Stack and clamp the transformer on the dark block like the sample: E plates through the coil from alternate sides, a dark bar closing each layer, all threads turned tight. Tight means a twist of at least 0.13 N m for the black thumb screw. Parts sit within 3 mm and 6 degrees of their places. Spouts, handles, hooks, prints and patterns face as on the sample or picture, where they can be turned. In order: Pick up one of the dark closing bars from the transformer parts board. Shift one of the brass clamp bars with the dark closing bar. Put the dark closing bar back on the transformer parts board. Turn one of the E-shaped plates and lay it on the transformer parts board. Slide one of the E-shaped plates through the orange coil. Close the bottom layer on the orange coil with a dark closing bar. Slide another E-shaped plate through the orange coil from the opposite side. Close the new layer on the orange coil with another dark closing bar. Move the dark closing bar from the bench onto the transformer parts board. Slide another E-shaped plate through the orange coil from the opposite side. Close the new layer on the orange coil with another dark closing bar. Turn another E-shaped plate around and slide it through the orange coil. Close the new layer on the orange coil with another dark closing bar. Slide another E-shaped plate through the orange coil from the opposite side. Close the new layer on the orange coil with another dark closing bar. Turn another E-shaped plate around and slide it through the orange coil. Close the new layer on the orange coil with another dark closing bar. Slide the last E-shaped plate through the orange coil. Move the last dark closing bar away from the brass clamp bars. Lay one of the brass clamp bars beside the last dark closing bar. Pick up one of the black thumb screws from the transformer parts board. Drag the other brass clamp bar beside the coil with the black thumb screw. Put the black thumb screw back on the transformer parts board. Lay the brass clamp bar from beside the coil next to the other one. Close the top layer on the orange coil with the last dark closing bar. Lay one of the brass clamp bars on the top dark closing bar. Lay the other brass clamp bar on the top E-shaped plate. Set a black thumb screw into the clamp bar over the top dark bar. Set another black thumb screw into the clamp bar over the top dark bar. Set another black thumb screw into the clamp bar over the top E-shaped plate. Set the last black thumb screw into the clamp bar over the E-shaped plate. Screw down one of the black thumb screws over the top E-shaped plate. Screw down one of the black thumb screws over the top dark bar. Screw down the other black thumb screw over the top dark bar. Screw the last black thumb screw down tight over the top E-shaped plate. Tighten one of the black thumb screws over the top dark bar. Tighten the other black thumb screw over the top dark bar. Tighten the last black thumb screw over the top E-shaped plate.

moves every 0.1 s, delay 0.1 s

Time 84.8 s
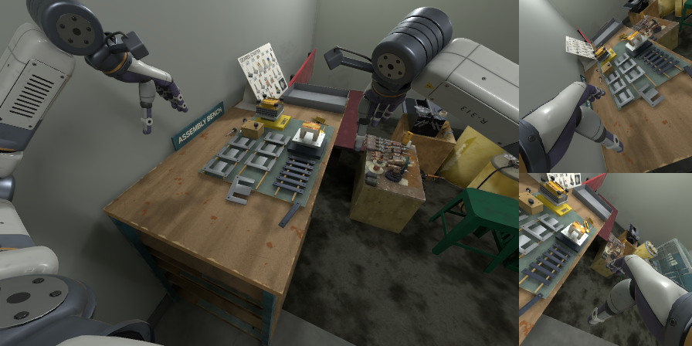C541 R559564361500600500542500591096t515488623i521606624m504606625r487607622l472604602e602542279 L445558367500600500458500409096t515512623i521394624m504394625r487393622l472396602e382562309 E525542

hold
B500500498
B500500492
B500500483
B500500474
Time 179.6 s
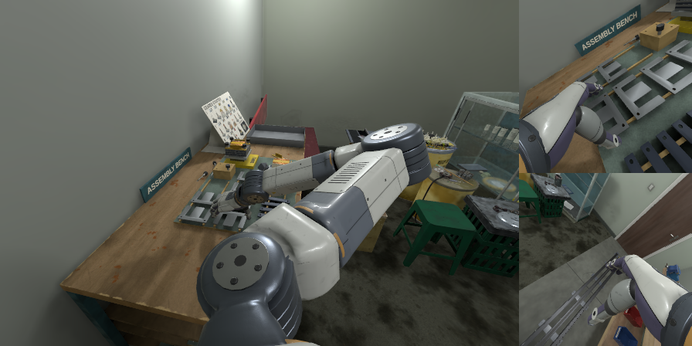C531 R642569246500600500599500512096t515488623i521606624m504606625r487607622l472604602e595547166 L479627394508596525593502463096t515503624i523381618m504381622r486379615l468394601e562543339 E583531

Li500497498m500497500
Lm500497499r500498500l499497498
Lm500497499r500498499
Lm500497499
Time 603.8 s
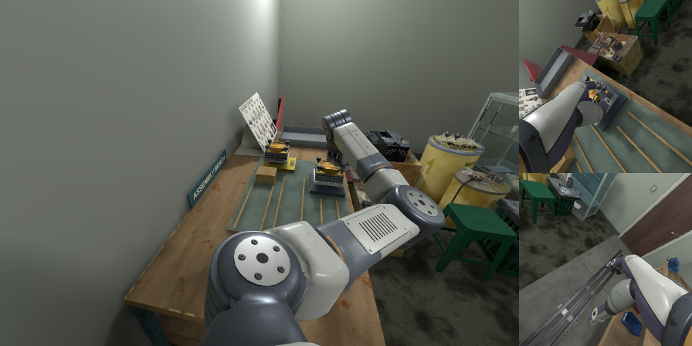C531 R642568246500600500599500512096t515488623i521606624m504606625r487607622l472604602e595546167 L570602419492599489443486419000t533422595i532389621m505460564r490462559l478462555e569571329 E583531

L488496517500499500500i495500501
L499499517i498499500
L510502512
L516504506i500498499
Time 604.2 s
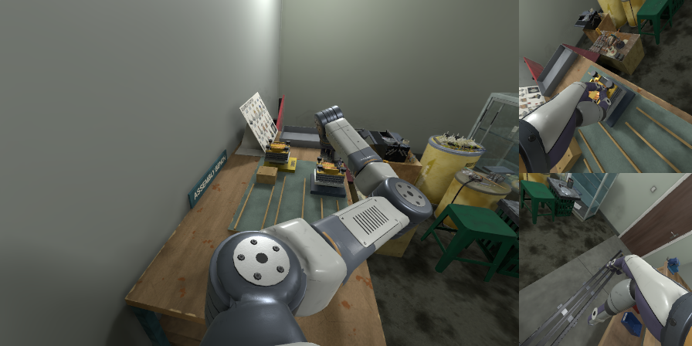C531 R642568246500600500599500512096t515488623i521606624m504606625r487607622l472604602e595546166 L566601424492599488443486419000t533422595i528392622m505460564r490462559l478462555e566569334 E583531

L518505498
L515505491
L509503485i502500500
L501501482i502503501
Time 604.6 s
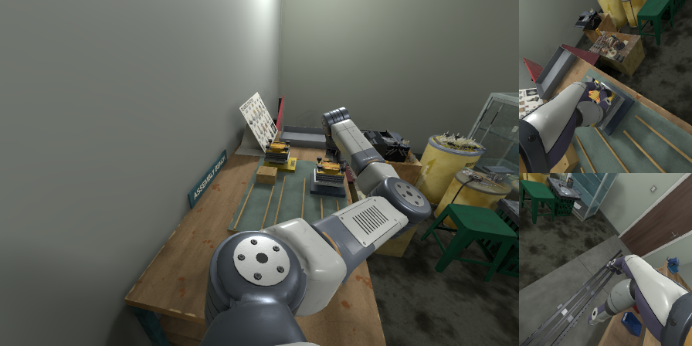C531 R642568246500600500599500512096t515488623i521606624m504606625r487607622l472604602e595546166 L573603424492599489444486418000t533422595i527388620m505460564r490462559l478462555e567570333 E583531

L490498485
L482496492e502498498
L479495502i498506502
L481495511
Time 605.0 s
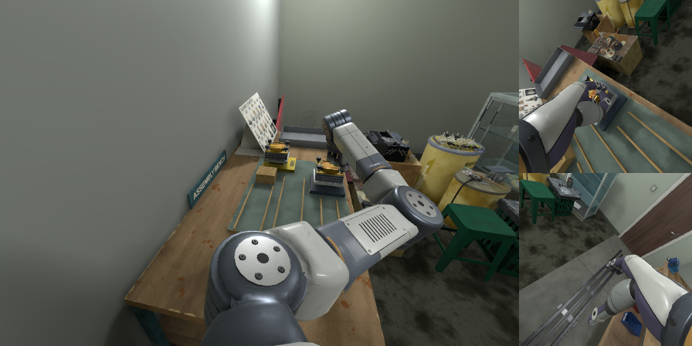C531 R642568246500600500599500512096t515488623i521606624m504606625r487607622l472604602e595546167 L570602419492599489443486419000t533422595i532389621m505460564r490462559l478462555e569571329 E583531

L489496517
L500499516i499498500
L510501511
L515503507
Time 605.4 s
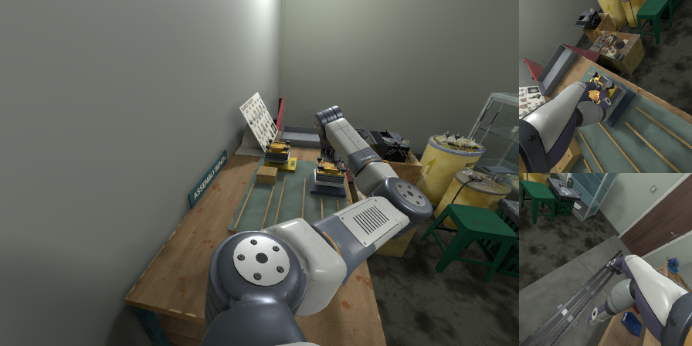C531 R642568246500600500599500512096t515488623i521606624m504606625r487607622l472604602e595546166 L566601424492599488443486419000t533422595i529392622m505460564r490462559l478462555e566569334 E583531

L512503503i500499499
hold
hold
hold
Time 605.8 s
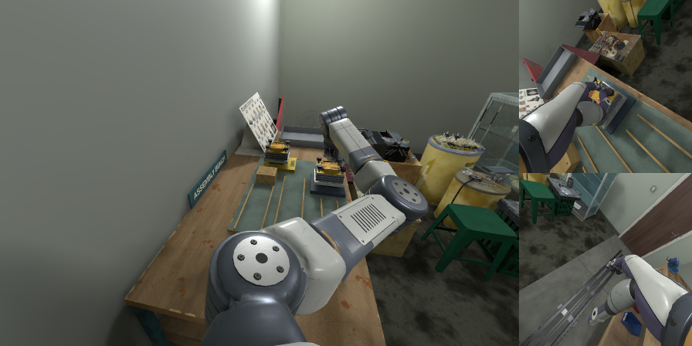C531 R642568246500600500599500512096t515488623i521606624m504606625r487607622l472604602e595546166 L571602426492599489443486419000t533422595i528390621m505460564r490462559l478462555e565569335 E583531

L506502495
L511504489
L509503484
L501501483
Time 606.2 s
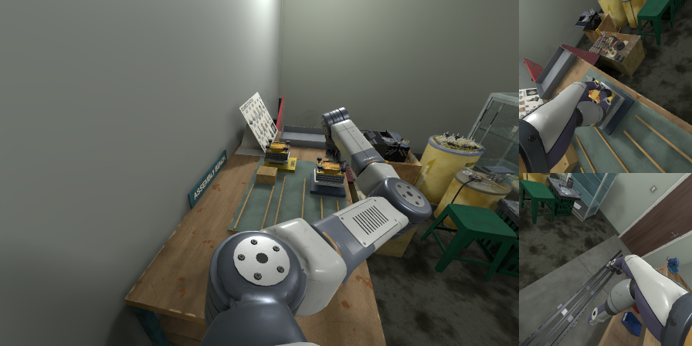C531 R642568246500600500599500512096t515488623i521606624m504606625r487607622l472604602e595546166 L573603424492599489444486418000t533422595i528387620m505460564r490462559l478462555e567570333 E583531

L491498486i501503502
L483495493i499506503
L480494502
L481495511i497505502
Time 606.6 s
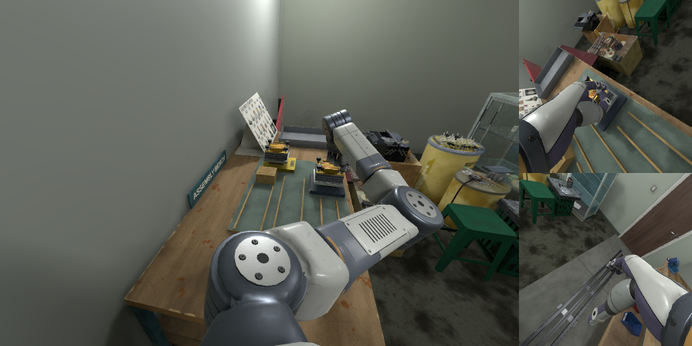C531 R642568246500600500599500512096t515488623i521606624m504606625r487607622l472604602e595546167 L570602419492599489443486419000t533422595i532388620m505460564r490462559l478462555e569572329 E583531

L488496517i497501501e492492514
L499499516i498499500
L510502512i499498499
L516504506
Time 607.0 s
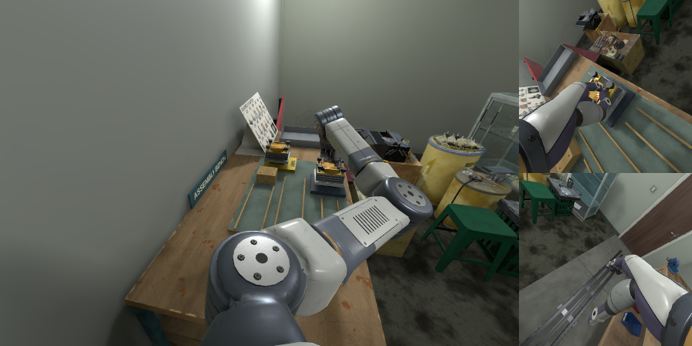C531 R642568246500600500599500512096t515488623i521606624m504606625r487607622l472604602e595546166 L566601424492599488443486419000t533422595i529392623m505460564r490462559l478462555e566569334 E583531

L518505498
L516505491
L509503485i502500500
L501501482
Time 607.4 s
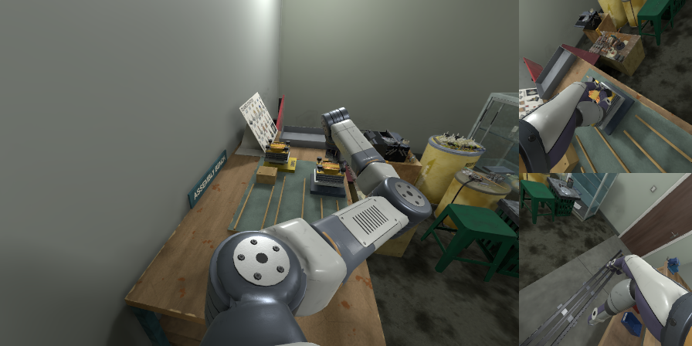C531 R642568246500600500599500512096t515488623i521606624m504606625r487607622l472604602e595546166 L573603424492599489444486418000t533422595i527388620m505460564r490462559l478462555e567570333 E583531

L490498486i502505502
L483496492
L480495502i498506502
L481495510i497504502
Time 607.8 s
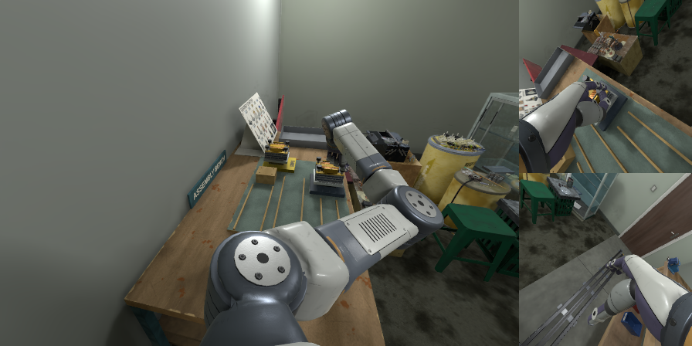C531 R642569246500600500599500512096t515488623i521606624m504606625r487607622l472604602e595546167 L570602419492599489443486419000t533422595i533389621m505460564r490462559l478462555e569572329 E583531

L488496517i497501501
L500499516i498499500
L510501512i499498499
L516503506
